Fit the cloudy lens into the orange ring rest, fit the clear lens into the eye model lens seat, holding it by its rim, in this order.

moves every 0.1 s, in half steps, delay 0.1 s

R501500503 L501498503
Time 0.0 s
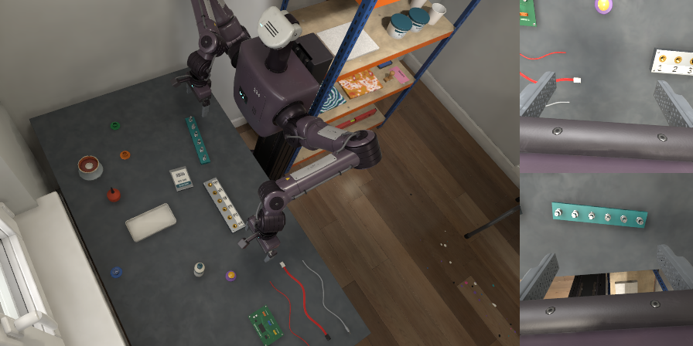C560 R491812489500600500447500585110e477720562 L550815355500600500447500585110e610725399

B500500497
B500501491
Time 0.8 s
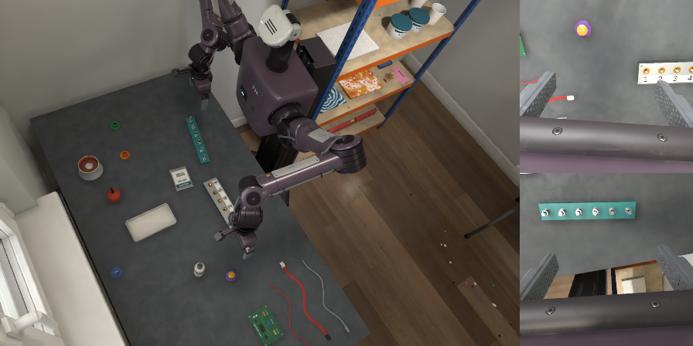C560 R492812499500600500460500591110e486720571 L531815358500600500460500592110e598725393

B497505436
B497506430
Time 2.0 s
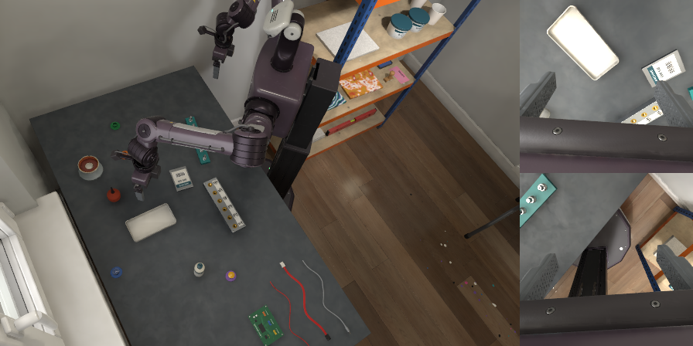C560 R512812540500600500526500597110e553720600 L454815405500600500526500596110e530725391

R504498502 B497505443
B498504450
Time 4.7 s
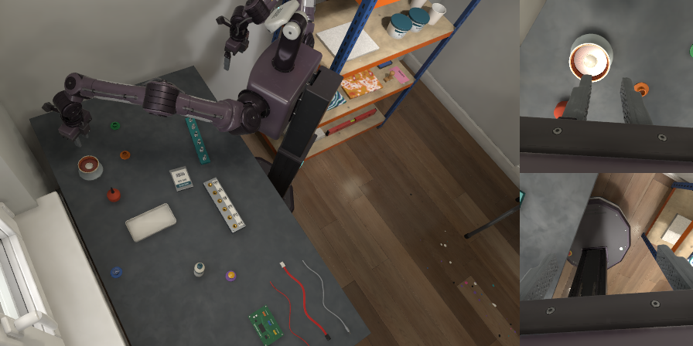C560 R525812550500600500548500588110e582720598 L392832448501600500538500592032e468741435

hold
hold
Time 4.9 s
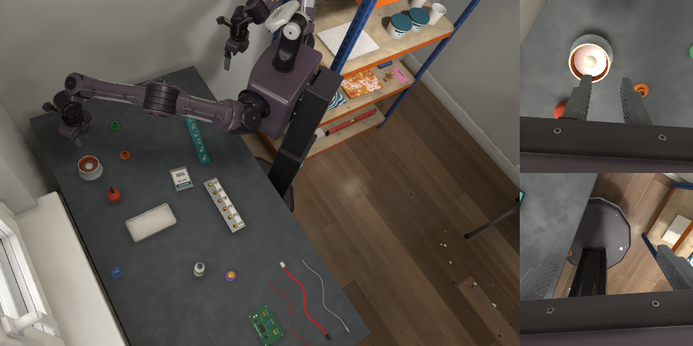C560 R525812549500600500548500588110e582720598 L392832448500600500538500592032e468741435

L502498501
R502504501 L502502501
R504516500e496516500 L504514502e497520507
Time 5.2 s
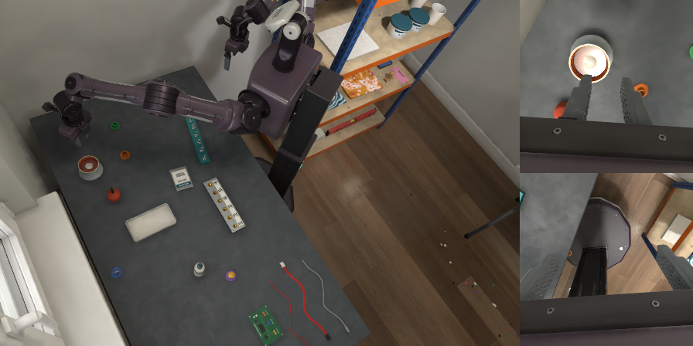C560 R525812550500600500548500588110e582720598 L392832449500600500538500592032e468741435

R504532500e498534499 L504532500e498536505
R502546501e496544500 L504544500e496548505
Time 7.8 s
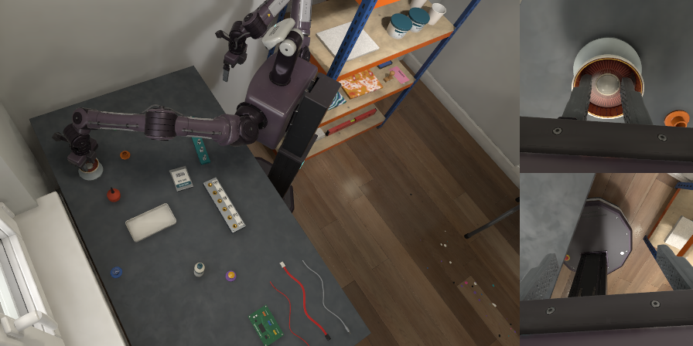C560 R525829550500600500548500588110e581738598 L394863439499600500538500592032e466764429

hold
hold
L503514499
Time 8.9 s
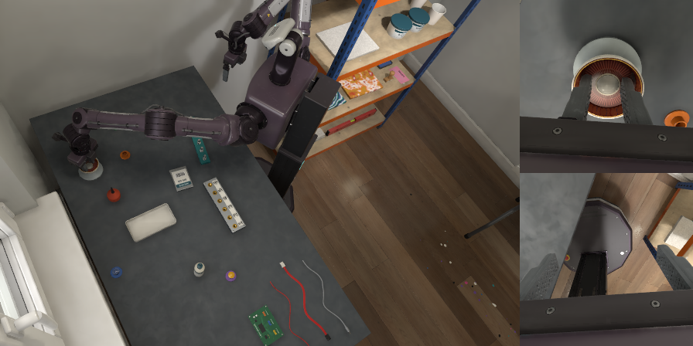C560 R525829550500600500548500588110e581738598 L394863440500600500538500592029e466764429

hold
L503512497500500500496
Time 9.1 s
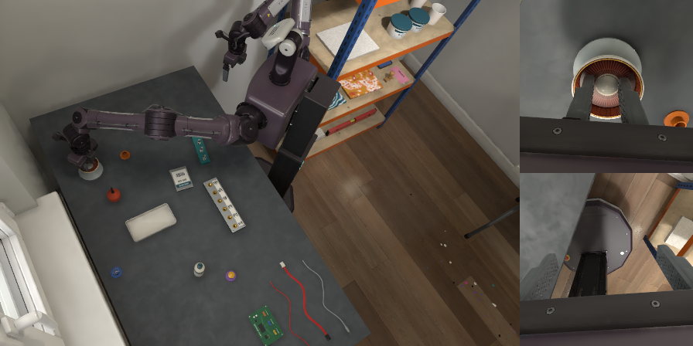C560 R525829550500600500548500588110e581738598 L394863440500600500538500592025e466764429

hold
L503512497500500500496
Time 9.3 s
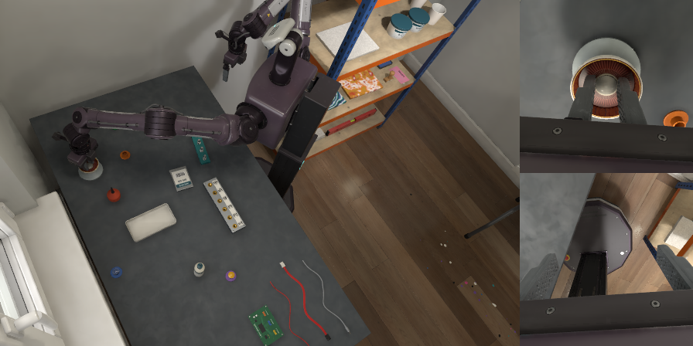C560 R525829550500600500548500588110e581738598 L394863440500600500538500592024e466764429

hold
hold
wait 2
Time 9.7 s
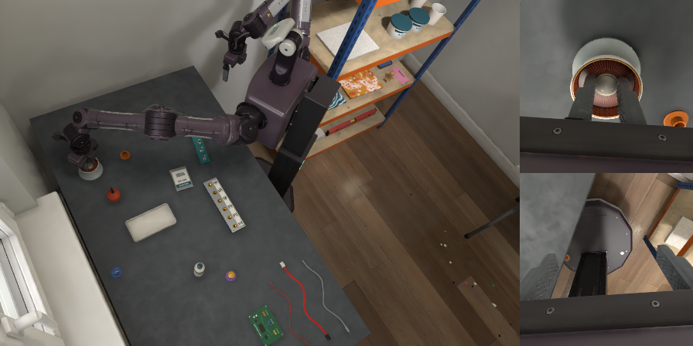C560 R525829550500600500548500588110e581738598 L394863440500600500538500592023e466764429

L503504497500500500509
L505494498
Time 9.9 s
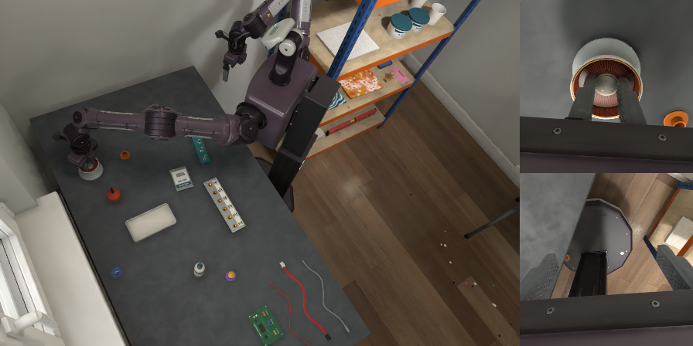C560 R525829550500600500548500588110e581738598 L394863440500600500538500592023e466764429

L504482500
L505470502
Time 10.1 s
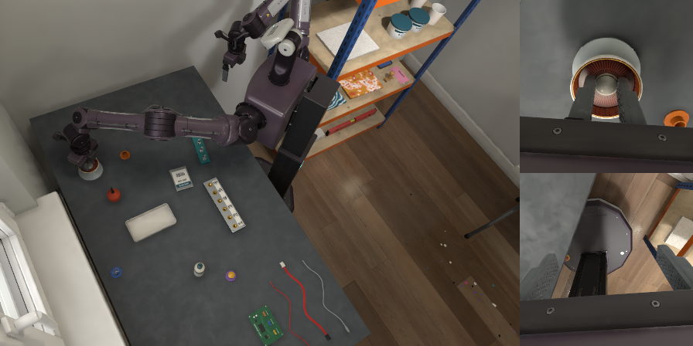C560 R525830550500600500548500588110e581738598 L394862440500600500538500592023e467764428

L505476502
hold
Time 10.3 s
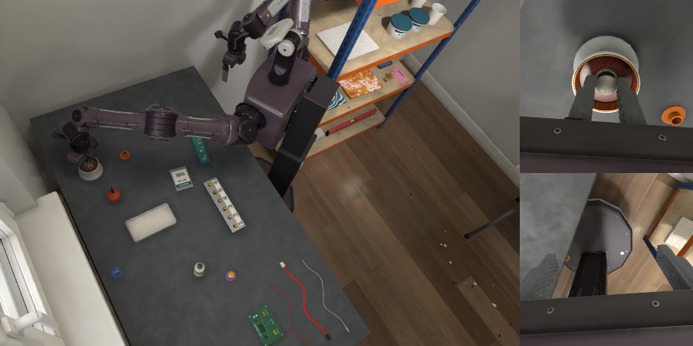C560 R525829549500600500548500588110e582738598 L394859440500600500538500592024e467762428

hold
hold
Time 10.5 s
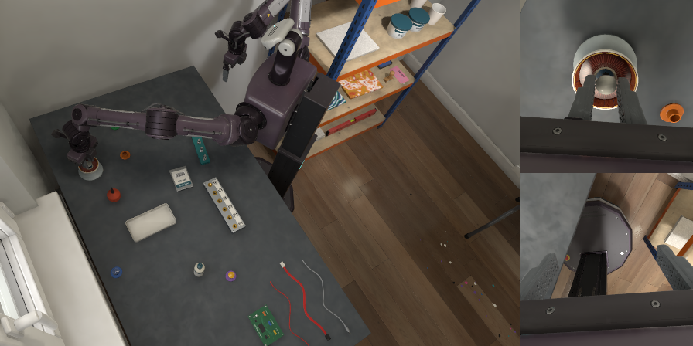C560 R525829550500600500548500588110e582738598 L394859440500600500538500592024e468762428

hold
hold
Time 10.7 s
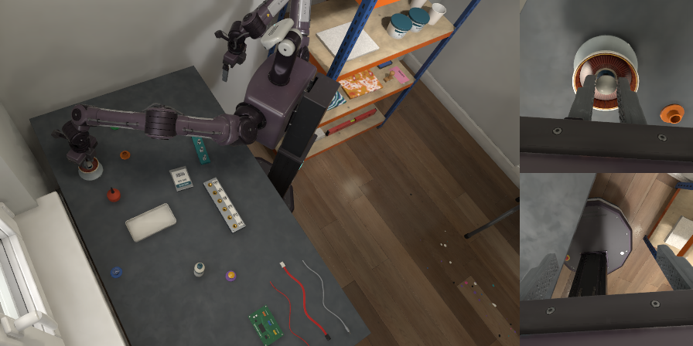C560 R525829549500600500548500588110e582738598 L394859440500600500538500592024e468762428

hold
hold
hold
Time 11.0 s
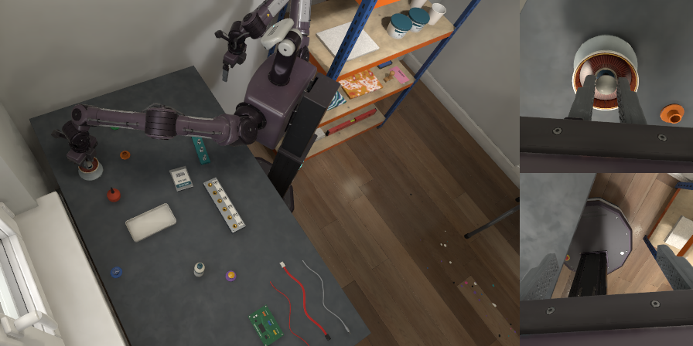C560 R525829549500600500548500588110e582738598 L394859440500600500538500592024e468762428

L506496501
hold
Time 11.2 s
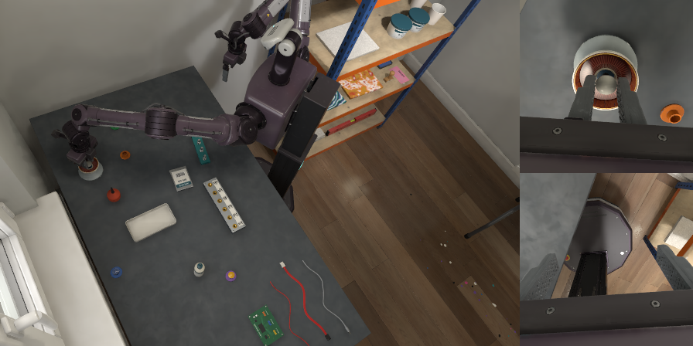C560 R525829549500600500548500588110e582738598 L394859440500600500538500592024e468762428

hold
hold
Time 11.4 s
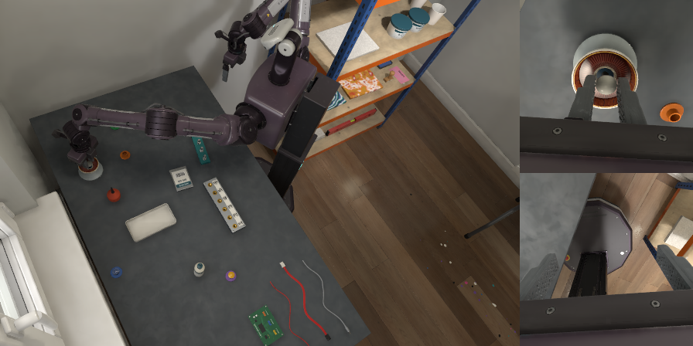C560 R525829549500600500548500588110e582738598 L394859440500600500538500592024e468761428

L502488501
L505478502
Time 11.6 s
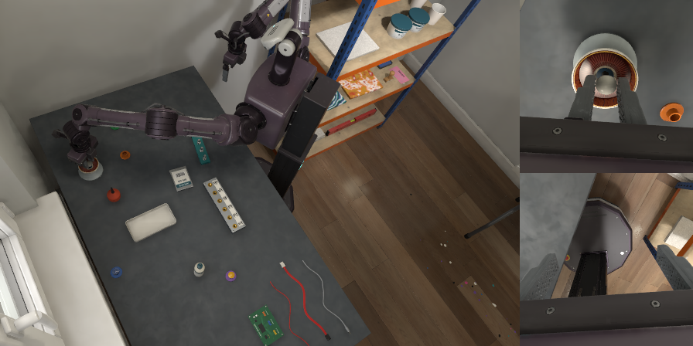C560 R525829549500600500548500588110e582738598 L394858440500600500538500592024e468761428

L515470511500496500500
L530468520498492499500
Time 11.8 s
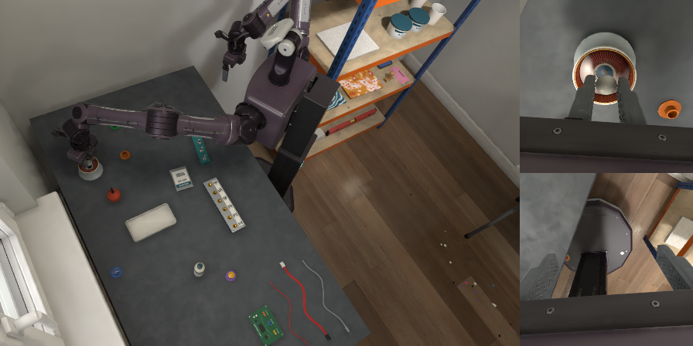C560 R525829549500600500548500588110e582738598 L395856440500600500538500593024e468760428

L550476534498490499500
L566486543500490500500
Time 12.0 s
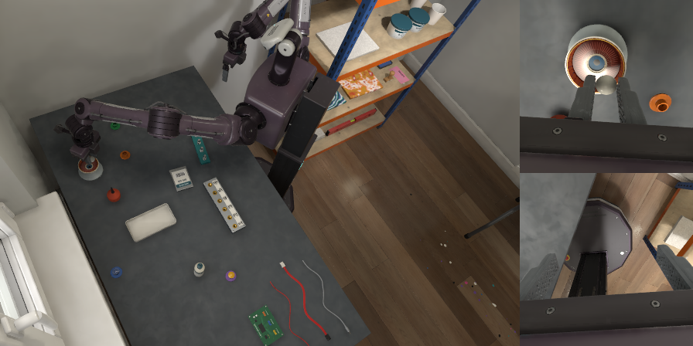C560 R525829549500600500548500588110e582738598 L399853443500600500535501594024e470758427

L574496549500490500500
L577504553500490500500
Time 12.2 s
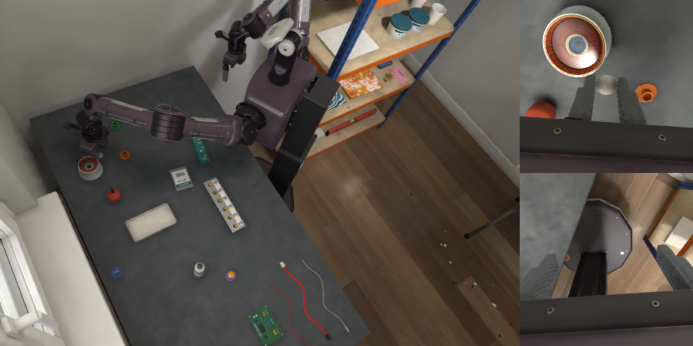C560 R525829550500600500548500588110e582738598 L406852448499600500531501595024e473755423

L573512551501492498500
L565516545501492498500
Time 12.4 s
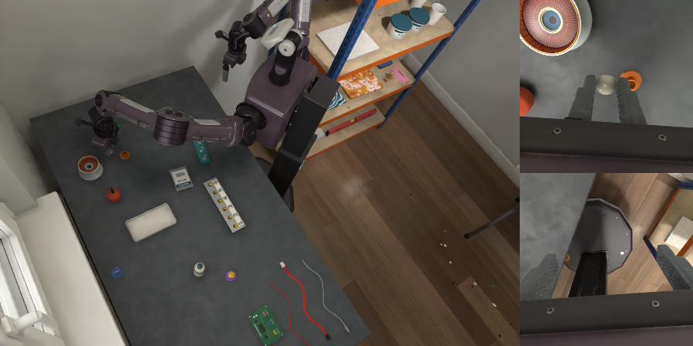C560 R525829549500600500548500588110e582738598 L414853454499600499527501596024e476754419

L549516533500490500500
L534512522500490500500
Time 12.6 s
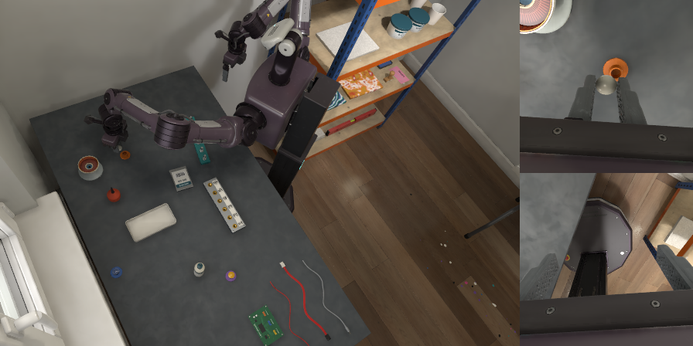C560 R525829550500600500548500588110e582738598 L421855458500600499524501597024e477755417

L519506511
hold
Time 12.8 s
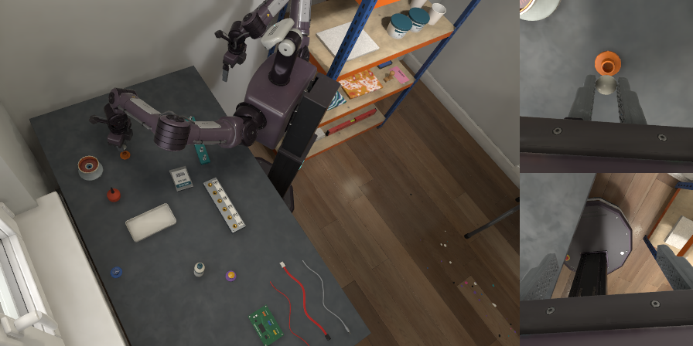C560 R525829550500600500548500588110e581738598 L424856460500600499521501598024e477755416

hold
hold
L500514500
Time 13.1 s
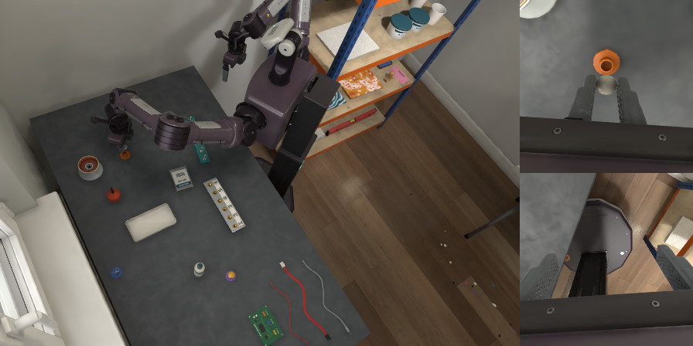C560 R525829549500600500548500588110e581738598 L424856460500600499521501598024e477756416

L499530502
L500536500502500501500
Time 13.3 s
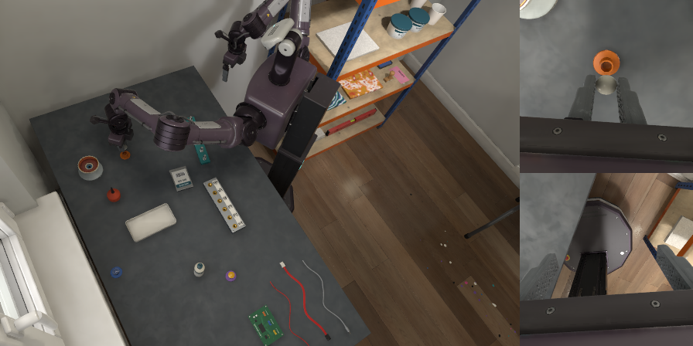C560 R525829549500600500548500588110e581738598 L424858461500600499521501598024e476756416

L500534500
L502530501
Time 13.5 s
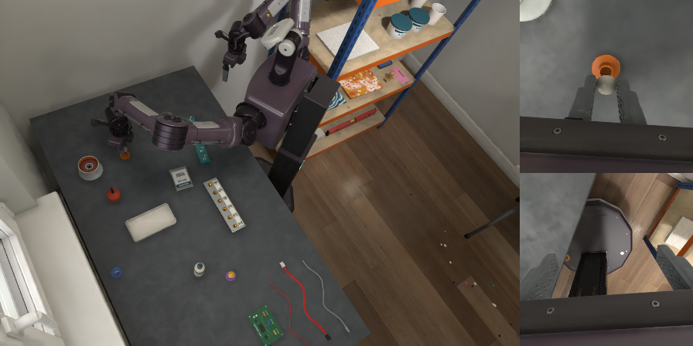C560 R525829550500600500548500588110e582738598 L423862461500600500521500598024e475758417

L502522501
L502514501
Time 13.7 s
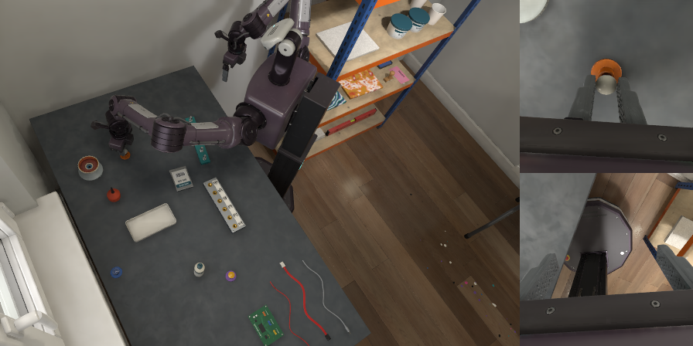C560 R525829549500600500548500588110e582738598 L423865461500600500521500598024e474759417

L504510500
hold
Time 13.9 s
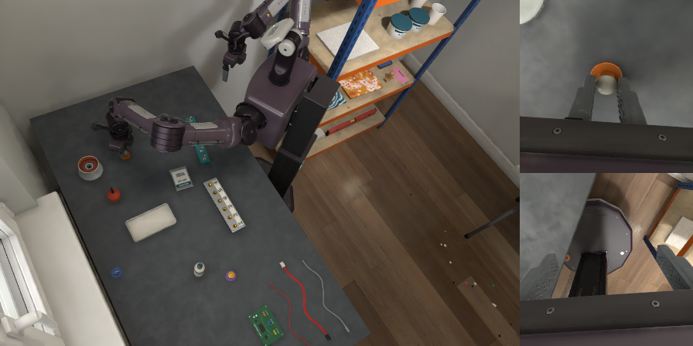C560 R525829549500600500548500588110e582738598 L423867461500600500521500598024e473760417

L502500501
hold
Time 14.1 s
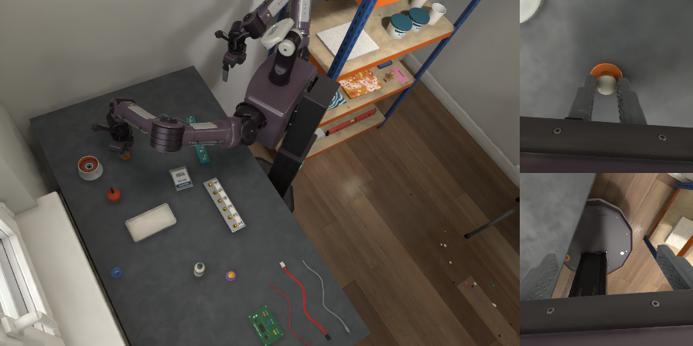C560 R525829549500600500548500588110e582738598 L423868461500600500521500598024e473761417

hold
L502498501500500500510
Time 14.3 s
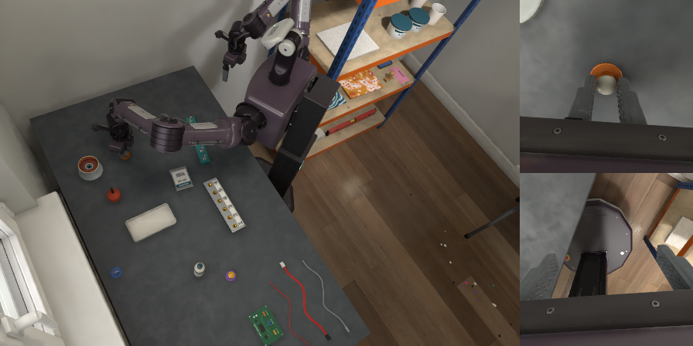C560 R525829549500600500548500588110e582738598 L423868461500600500521500598024e473761417

hold
hold
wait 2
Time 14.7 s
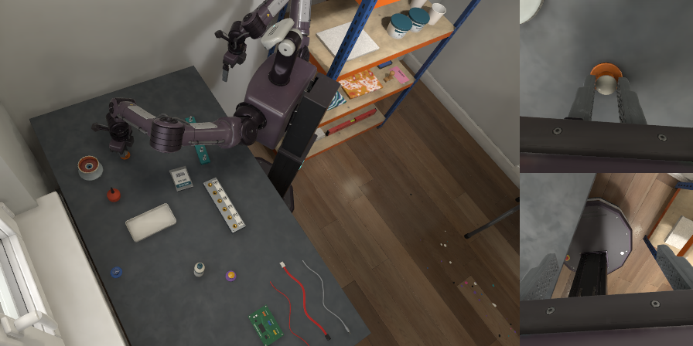C560 R525829549500600500548500588110e582738598 L423868461500600500521500598024e473761417

hold
L504496500500500500497
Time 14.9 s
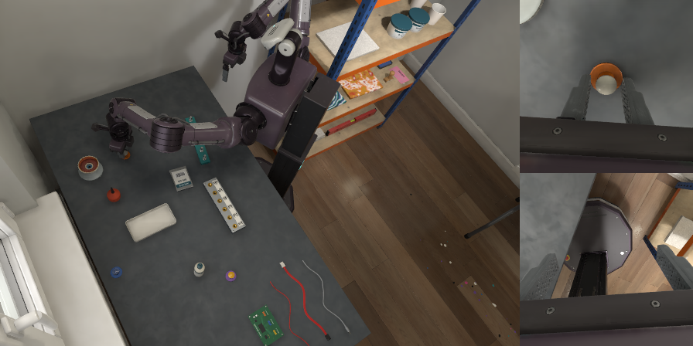C560 R525829549500600500548500588110e582738598 L423868461500600500521500598034e473761417

L504480500
L503460497
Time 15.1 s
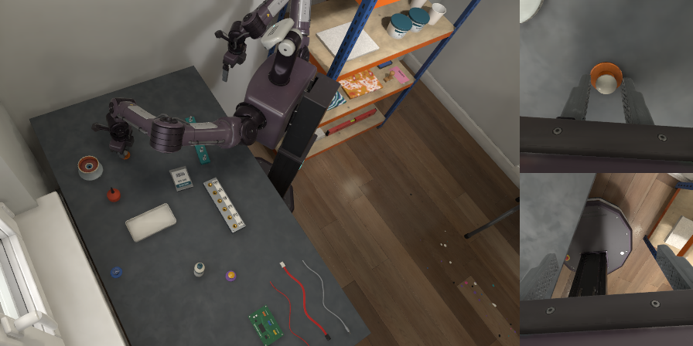C560 R525829549500600500548500588110e582738598 L423868461500600500521500598034e473761417

L504436486e523470493
L504420471500498500500
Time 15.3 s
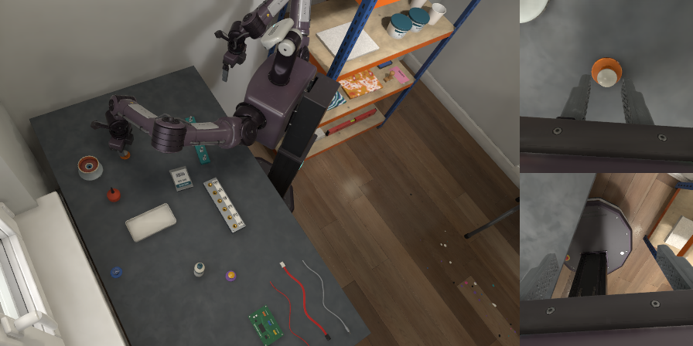C560 R525829549500600500548500588110e582738598 L423864460500600500521500598034e474759416

L508424444499494502500
L511440419499490502500
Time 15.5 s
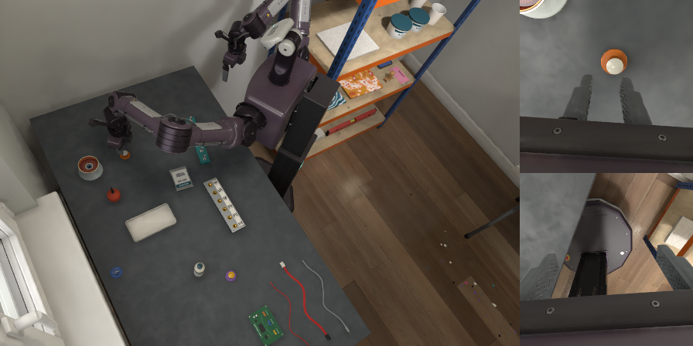C560 R525830550500600500548500588110e582738598 L423856458500600501521499598031e478755414

L510458406498488499500
L511470399498488499500
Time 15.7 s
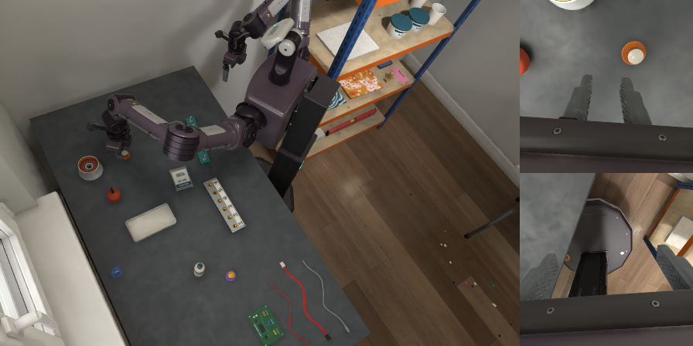C560 R525829550500600500548500588110e582738598 L424848446499600501516499599031e484754408

L513478398497488501500e547492464
L514484397499488502500e546488472
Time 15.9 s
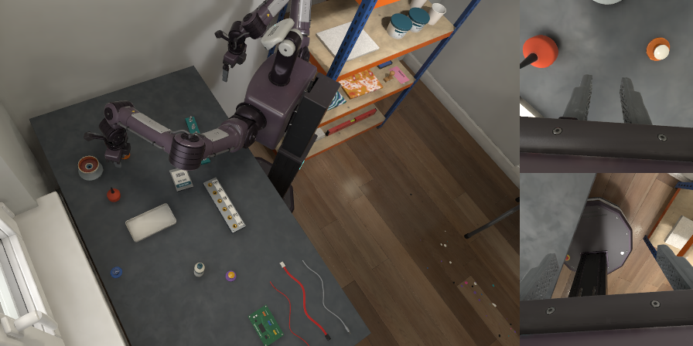C560 R525829549500600500548500588110e582738598 L425845435499600501511499599031e489755402

L513488394499488502500e541498473
L513496394497488501500e534504474
